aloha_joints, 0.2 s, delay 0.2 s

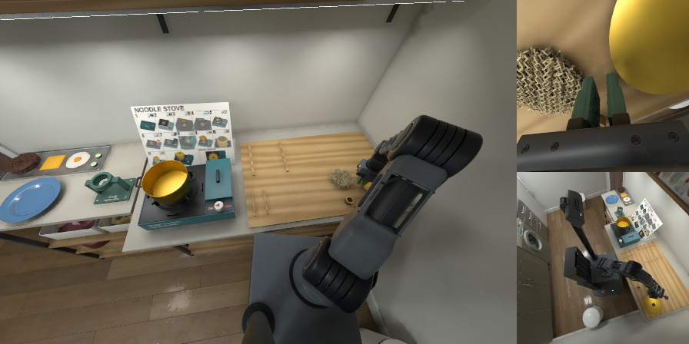R joints 34 41 99 0 41 -16, 455 -268 53, -1 0 -100, -32 -95 0, 12. Torso joints 478. Base. Camera 12 171 715, 57 4 -82, 7 -100 0
[0.595, 0.717, 1.723, -0.003, 0.708, -0.272, 0.13, 0.478, 0.000, 0.000, 0.000]

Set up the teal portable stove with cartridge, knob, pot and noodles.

[0.510, 0.723, 1.766, -0.003, 0.655, -0.188, 0.13, 0.478, 0.000, 0.000, 0.000]
